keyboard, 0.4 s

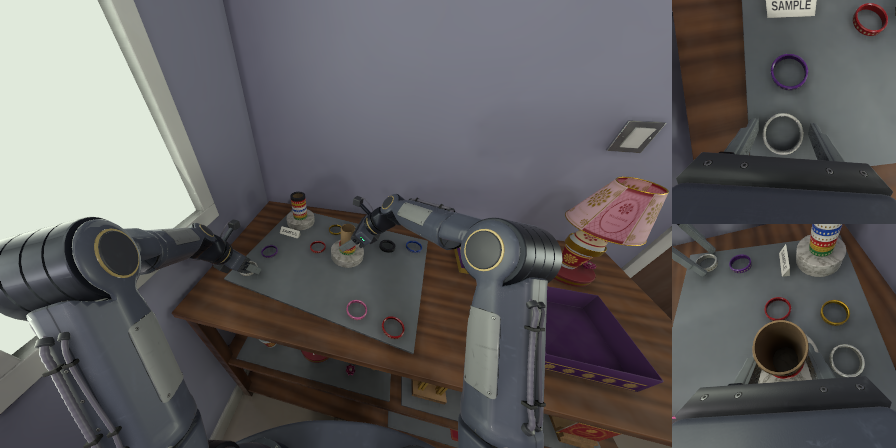R 39 522 565, -58 77 26, 41 0 91, 56. L -292 572 501, 26 87 41, 85 0 -53, 72. Base. Camera 598, 0 62 79, 100 0 0

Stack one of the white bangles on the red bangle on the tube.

R> z16 L> w1 x55
